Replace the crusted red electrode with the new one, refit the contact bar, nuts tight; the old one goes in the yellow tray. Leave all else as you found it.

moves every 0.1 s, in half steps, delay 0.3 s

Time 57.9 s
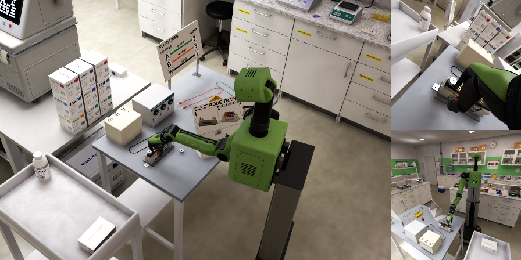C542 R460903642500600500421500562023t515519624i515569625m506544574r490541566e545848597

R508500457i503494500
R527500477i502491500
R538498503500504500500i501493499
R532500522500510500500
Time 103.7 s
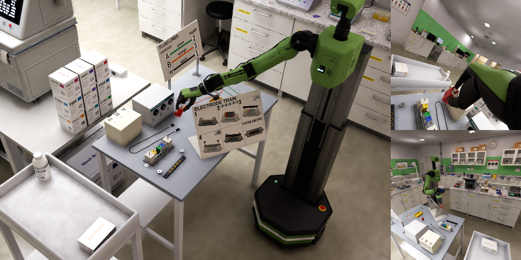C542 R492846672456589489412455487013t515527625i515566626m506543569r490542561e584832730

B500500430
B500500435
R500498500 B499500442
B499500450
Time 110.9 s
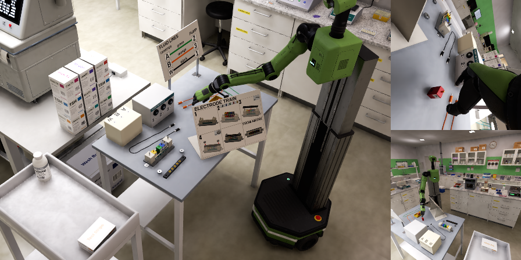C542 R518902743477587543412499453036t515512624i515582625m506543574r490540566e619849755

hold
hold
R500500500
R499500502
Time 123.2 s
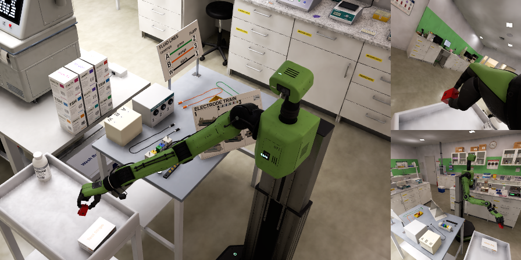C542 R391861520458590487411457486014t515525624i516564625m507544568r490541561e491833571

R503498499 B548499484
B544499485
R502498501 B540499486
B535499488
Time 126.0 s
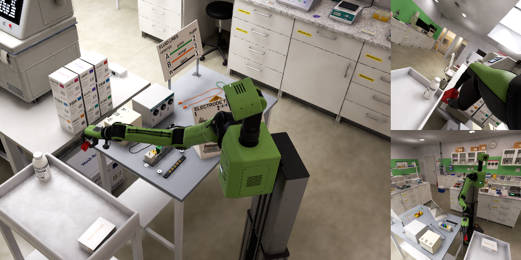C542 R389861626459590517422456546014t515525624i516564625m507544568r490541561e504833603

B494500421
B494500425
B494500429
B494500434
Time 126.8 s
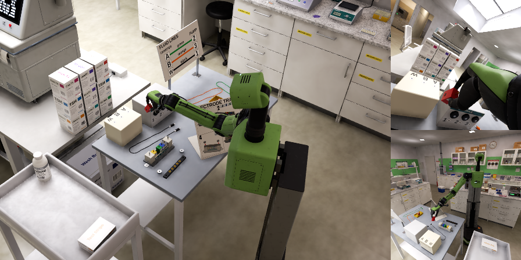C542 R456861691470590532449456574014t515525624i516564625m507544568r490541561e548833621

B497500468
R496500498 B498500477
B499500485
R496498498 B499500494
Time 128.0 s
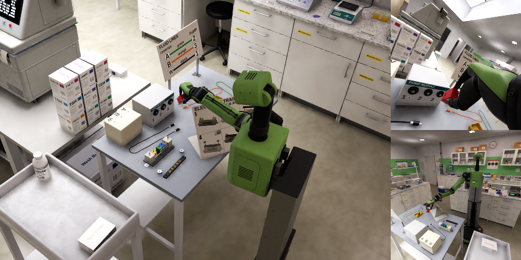C542 R494861709477590537464457583014t515525624i516564625m507544568r490541561e570834622

R439502399501476492500
R437506399501474492500
R438522401496476489500
R441538405490480487500
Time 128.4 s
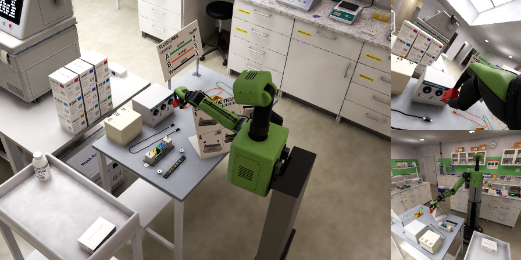C542 R486861695477591536453458578014t515525624i516564625m507544568r490541561e569838618

R441556414483484479500t502506499
R445572422478484471500
R447582431477484468500
R455586443477486468500
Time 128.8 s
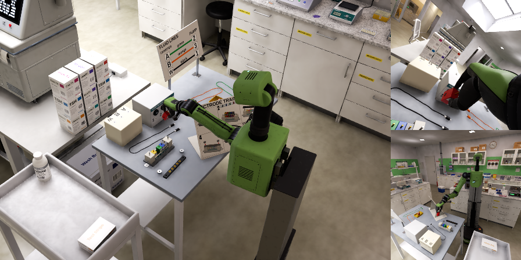C542 R472867671481594528435466569014t515525624i516564625m507544568r490541561e558845605

R471580461484490478500
R485570478490492489500
R495556491495496496500
R497540497
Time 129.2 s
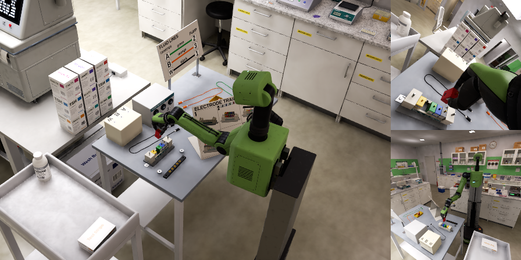C542 R463885657501599510423495564014t516525625i516564625m507544568r490541561e543842599

R498522499
Rt499506499
hold
hold
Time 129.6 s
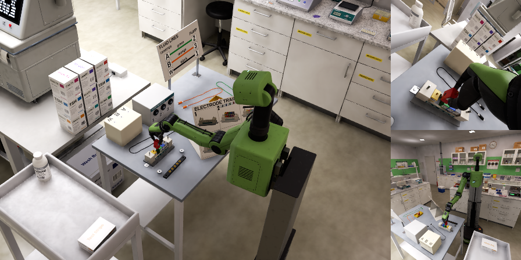C542 R462896655505600507422499562014t516525625i516564625m507544568r490541561e541841599

hold
hold
hold
R501504498499502502500
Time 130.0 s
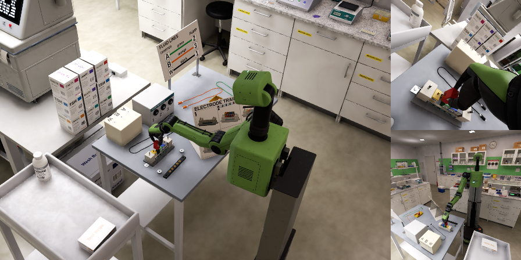C542 R461897655504600507422499562014t515525625i516564625m507544568r490541561e541841599

R501510498498506506500
R501514498
R499512497
R499512497
R499510497
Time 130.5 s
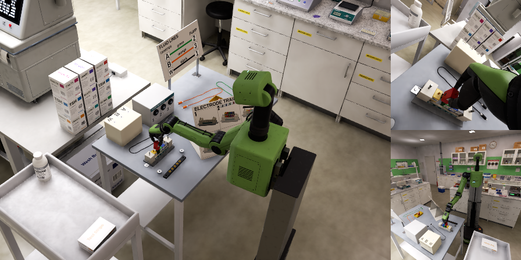C542 R461898655502600506423498564014t515525625i516564625m507544568r490541561e541841598

R499506497
hold
R500500500
hold
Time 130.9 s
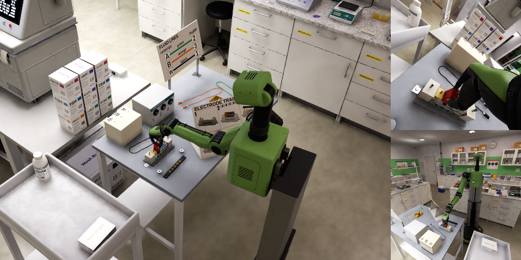C542 R461900655502600506423498564014t515525625i516564625m507544568r490541561e541841598

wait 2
R498498499
R498498499499500502500
hold
R500500500500500500500
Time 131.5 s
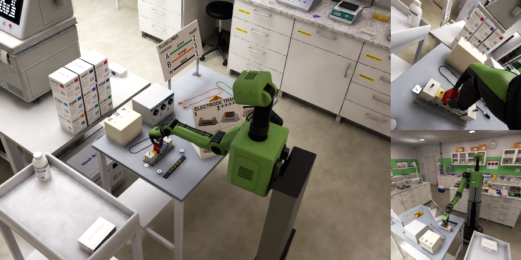C542 R461901655502600506423498564014t515525625i516564625m507544568r490541561e541841598

hold
hold
hold
hold
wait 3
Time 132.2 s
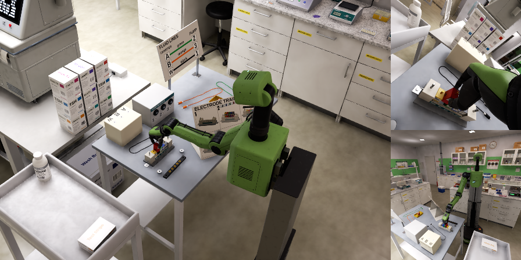C542 R461901655501600505423498564014t515525625i516564625m507544568r490541561e541841598

hold
R500510496500502504500
R499518493499504508500
R499524493
R499524497
R498524499499500502500
R498522499t502506499
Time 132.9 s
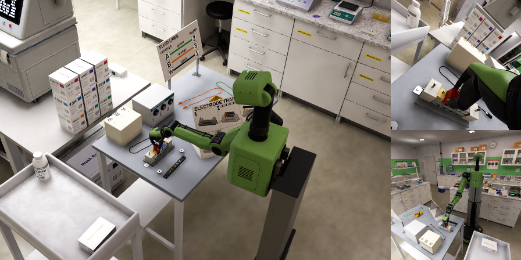C542 R461903654499600505424496565014t515525625i516564625m507544568r490541561e542842598

R501518498
R501512498
R501508498
hold
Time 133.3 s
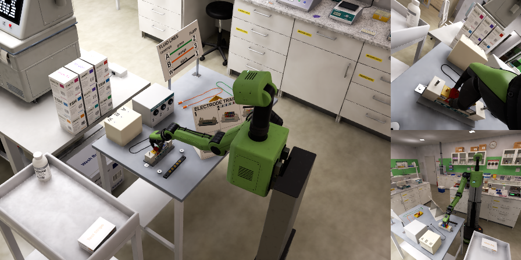C542 R461908654497600505425495566014t514525625i515564625m507544568r490541561e540841598

hold
hold
hold
hold
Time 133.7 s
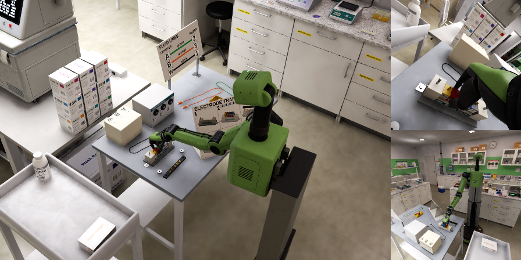C542 R461910654497600505425495565014t514526624i515565625m507544568r490541561e540841598

hold
R501504498
R501508498
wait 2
Rt502503499i500495499
R501502498t501501500i500498500
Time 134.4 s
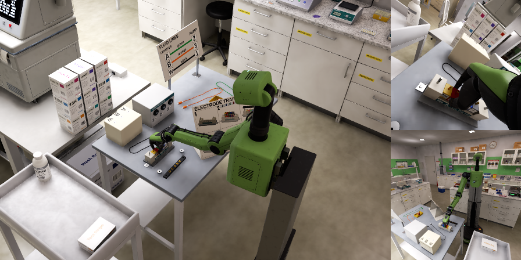C542 R461910654497600505425495565013t514526624i515565625m507544568r490541561e539840598

Rt500499500i500501500
R500500500t500498500i500502500
R500490500t500496500i500503500
R500476500t500495500i500504500
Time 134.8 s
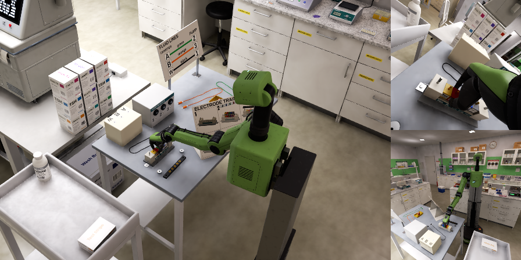C542 R461910654497600504424495565014t515526624i515567626m507544568r490541561e539840598

R502462501t500490500i500510500m500500502r500500502
R503452497502500501500t500493500m500499503r500499503
R516440487503500503500m500500505r500499504
R536436472507498505500
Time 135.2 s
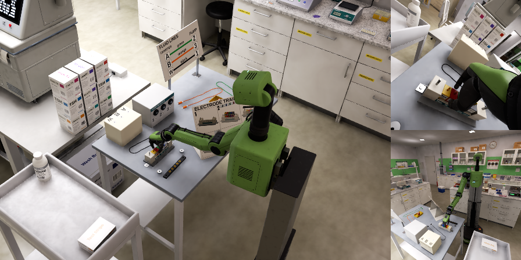C542 R461907653497600505425495566020t514522624i515570626m507544568r490541561e540841598

R562460453508494501500t501499500r500500502
R582494437508490497500m500500501
R582530435502488490500
R571552441498488484500
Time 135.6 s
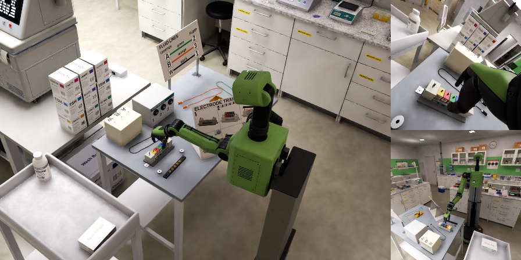C542 R469894648495599509424490564030t515516624i515578626m507544573r490540565e554850592

R550552456498490484500
R532540472497492488500
R514520487
R504508495499500497500
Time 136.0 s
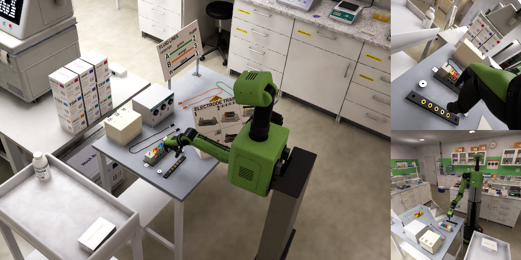C542 R485902636503599510418497557031t515515624i515578626m507543574r490540566e569856584

hold
hold
hold
hold
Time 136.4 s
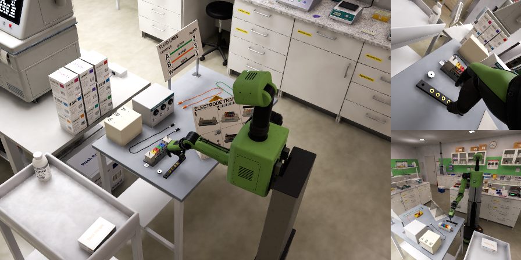C542 R487905634506599509417500556031t515515624i515578626m507543574r490540566e570856583

hold
R500514500
R500532500501498503500t500504500i500495499
R500544500t500505500
R502548501500500504500t500501500i500498500
R499544502500500504500t500505500i500495500m500500499r500500499
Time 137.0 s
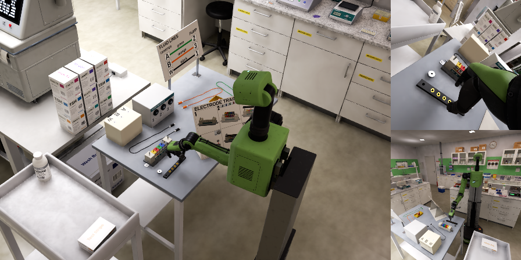C542 R487907634506599509417500556030t515515624i515578626m507543574r490540566e569856583

R500538500501500503500t500502500i500499500m500500501r500500501
R500528500t500504500i500497500m499500500r500501500
R500520500t499500500i500501500m500500501r500500501
R500510500
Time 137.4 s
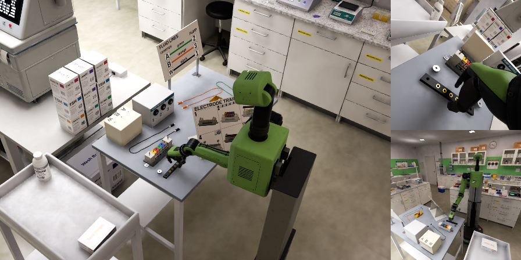C542 R486918635503599510417497555022t515521624i515572625m507543573r490540566e569856583

R500504500500500500500t500499500
Rt500504500i500496500
hold
Rt500504500i500496500
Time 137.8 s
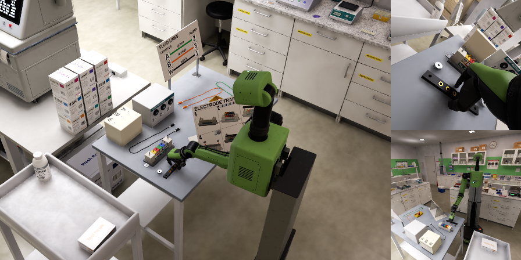C542 R486921635503600510417497555022t515521624i515573625m506543574r490540567e568856583

Rt500505500i500495500
hold
Rt501505500i500495500
Rt501506500i500495500
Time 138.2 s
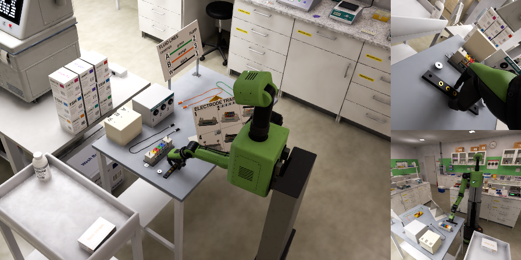C542 R487921635503600509417497555017t515523624i515568625m507543574r490540567e568856583

Rt501506500i500495500
Rt500506500i500495500
Rt501507500i500499500
Rt501506499i501496499r500500499
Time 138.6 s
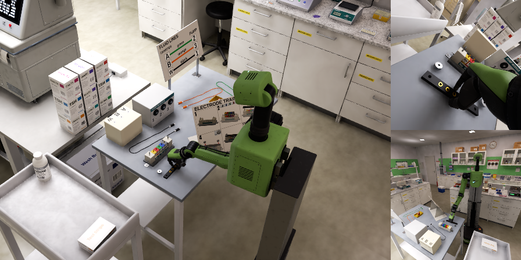C542 R487921634503600509417497555011t514527625i515563626m507543574r490540567e568856583

Rt501510497i501492497m500500497r500500497
Rt502513496i502487496
Ri502488496m500500497r500500497
Rt502514496m500500497r500500497
Rm500500497r500500497
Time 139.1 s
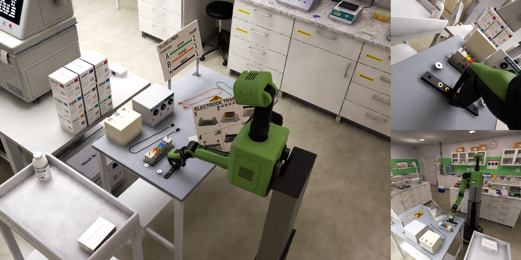C542 R487921634503600509417497555009t514528625i516561626m507543574r490540565e568856583

Rm500500497r500500497
R500500500
R500484500m500500497r500501497
R497462503502502501500
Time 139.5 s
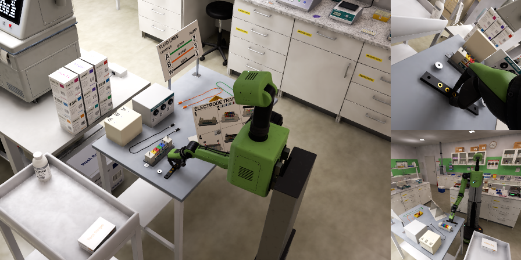C542 R487921634503600509417497555008t514529625i516561625m507544570r490540561e568856583

R491438511501504503500
R483420519502506505500m500500497r500501498
R466414538503508508500
R452418555501510507500
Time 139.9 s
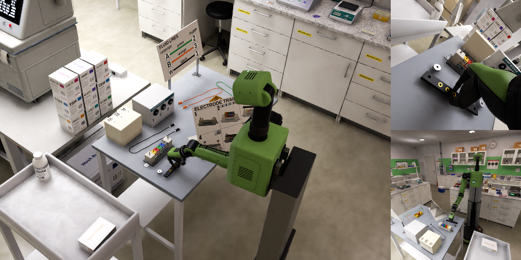C542 R486915635502599510417497556008t515529624i516561625m507544566r490541558e569856583

R438430567501508503500m500501499r500501499
R431448573503504497500
R436476568503498493500
R448504556502494490500
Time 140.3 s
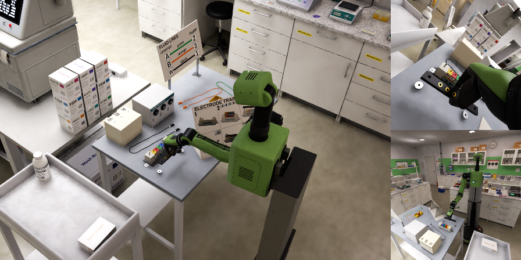C542 R479899643498599511421492560008t515529624i516561625m507544564r490542556e564854588

R470524533501494492500
R493530512
R502522501
hold
